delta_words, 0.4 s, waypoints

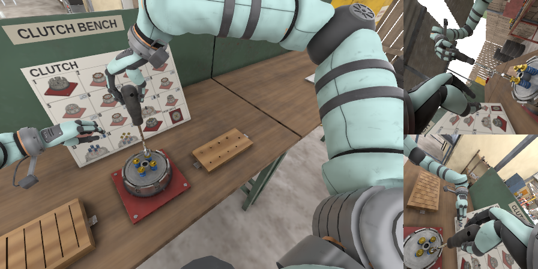R -148 229 329, -1 100 0, -100 -1 10, 24, tips 6 20 104, 21 55 105, 5 59 105. L -267 354 333, 41 69 59, -70 65 -28, 5, tips 13 -27 105, 13 -52 106, 6 -37 62. Base. Head -29 41. Camera 549, 3 71 70, 100 -5 0

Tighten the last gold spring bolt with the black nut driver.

R down 2 cw 1 close 14t517533486i497486495m499481492 L right 0 tipaway 0 open 1t500500500i500500500m500500500
